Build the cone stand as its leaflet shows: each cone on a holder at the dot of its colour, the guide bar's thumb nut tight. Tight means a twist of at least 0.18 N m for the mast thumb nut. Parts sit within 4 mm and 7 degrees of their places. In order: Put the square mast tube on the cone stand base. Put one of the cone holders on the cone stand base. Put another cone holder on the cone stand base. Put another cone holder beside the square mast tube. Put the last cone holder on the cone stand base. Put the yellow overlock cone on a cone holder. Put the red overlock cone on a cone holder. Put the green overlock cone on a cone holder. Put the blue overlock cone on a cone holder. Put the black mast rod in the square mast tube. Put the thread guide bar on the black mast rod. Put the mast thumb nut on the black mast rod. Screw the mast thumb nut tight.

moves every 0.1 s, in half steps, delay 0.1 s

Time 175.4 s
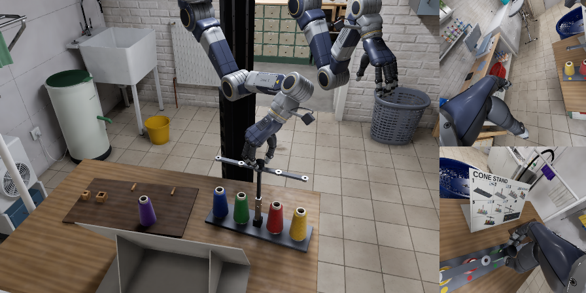C534 R527652445500600500409500460027t515525625i524565625m507568625r490542556l478542551e513625521 L615614491500600500474500596096t515512623i521394624m504394625r487393622l472396602e605631550

R499498502500396500500t500498500m500502500r500498506l500499504
R498496503498392499500m500501500r500499504l501498504
R498498503500392500500i500501500l501499506
R499498502500394500500r500500502l501499504
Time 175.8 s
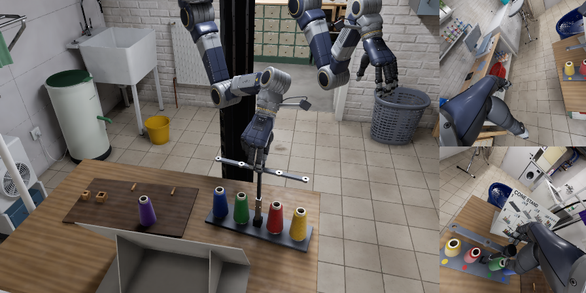C534 R527652445500600501459501409036t515521625i524571625m507572625r490541561l478540555e501636529 L615614491500600500474500596096t515512623i521394624m504394625r487393622l472396602e605631550

R499500502498394499500
R499500502498394499500r500500502l500500502
R499498502498392499500r500500502l500500501
R499498502501392498500r500500502
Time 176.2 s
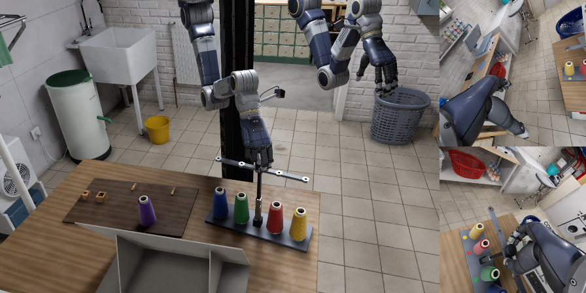C534 R527652445499600500537501407036t515521625i524572625m507573625r490541563l479539559e492640530 L615614491500600500474500596096t515512623i521394624m504394625r487393622l472396602e605631550

R499498502501394498500r500500502
R499498502501394498500r500500502
R499498502501392498500
R499498504501392498500t501502500m500499500
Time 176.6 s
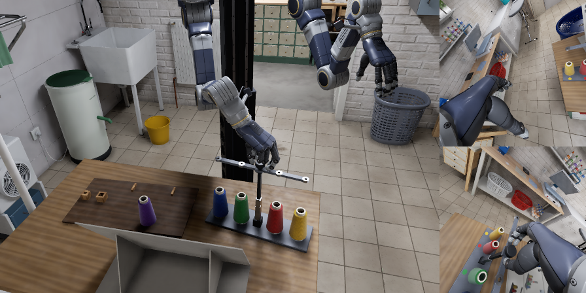C534 R528652445499600500592501462036t515521625i524572625m507573625r490541565l479539559e487633519 L615614491500600500473500596096t515512623i521394624m504394625r487393622l472396602e605631550

R499496504500396500500t501506499i499498500m500497499r500500499
R498496503500408500500t500506500i500495500m500495500r500499500
R498496503501446498500m500495500
Rt500503500i500495500m500496500r500500501
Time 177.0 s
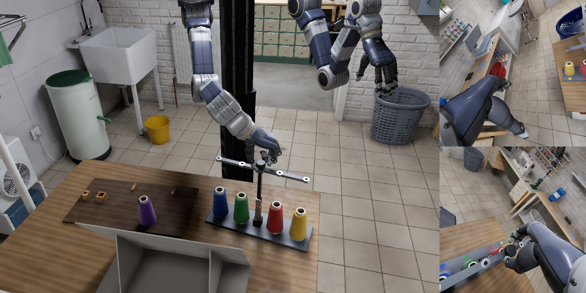C534 R527652445499600500593501537030t515526624i524570625m507570625r490540565l479539559e487616504 L615614491500600500473500596096t515512623i521394624m504394625r487393622l472396602e605631550

Rt500501500i500495500
Rt500499500i500495500m499500500
Ri500497500
Rt500506498i499499499m500498499r500500499
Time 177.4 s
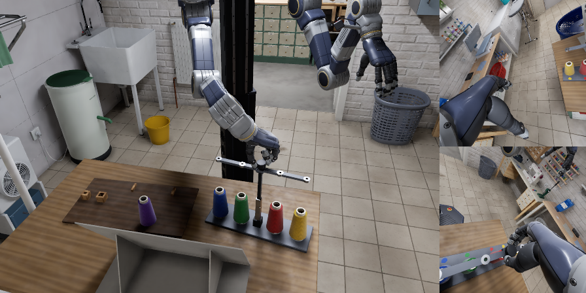C534 R527651445500600500590500543025t515526625i524564626m506567625r490540566l479539559e487614503 L615614491500600500474500596096t515512623i521394624m504394625r487393622l472396602e605631550

Rt501511498i499499499m500496499r500500497l500500498
R500500503500528500500t501507498i500499499m500497499l501500497
R500498503499568502500t501506499r500500497
R498498503499594502500t501507499i500496500m500496499r500500497l501501497
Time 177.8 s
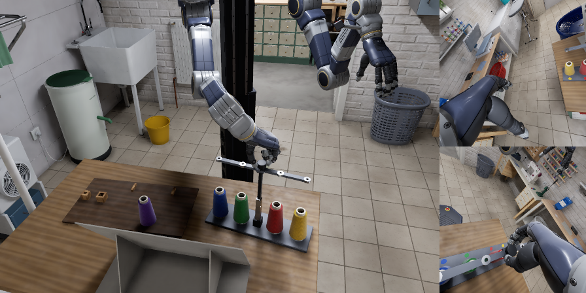C534 R528652445500600500593500536023t515528624i524565625m506567625r490540564l479539558e487616504 L615614491500600500473500596096t515512623i521394624m504394625r487393622l472396602e605631550

R498498503500602500500t501508498i499496499r500500497
R498500503500604500500t501509498m500495498r500500497l500500498
R500500503500606500500t502511497i499496498m500494498r500500497l500500498
R502500501500608500500l500500498
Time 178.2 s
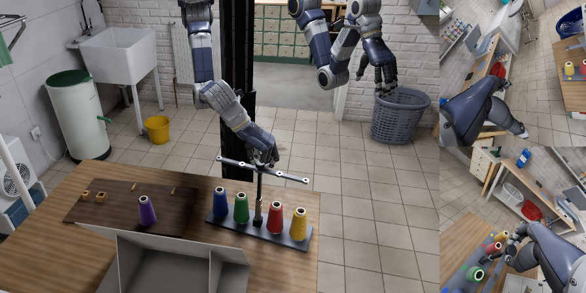C534 R527652445499600500593501464023t514528624i524564625m506567625r491540560l479540555e486633519 L615614491500600500474500596096t515512623i521394624m504394625r487393622l472396602e605631550

R502498501500606500500i499496499r500501498l500501498
R499498502500606500500r499501498
R499500502500606500500
R499500502499606502500
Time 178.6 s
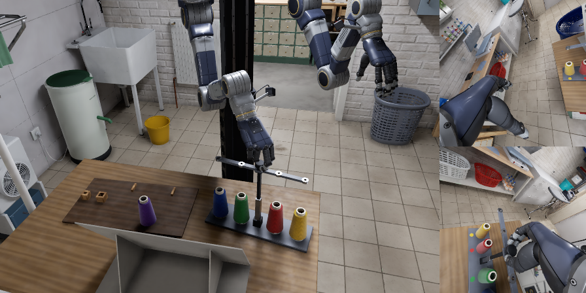C534 R527652445500600501538501408023t515528624i524564625m506567625r490541558l479540552e491640530 L615614491500600500473500596096t515512623i521394624m504394625r487393622l472396602e605631550

R499500502500608503500r500501499l500501499
R499500502502608501500
R499500502502608501500
R499500504502608501500r500502499
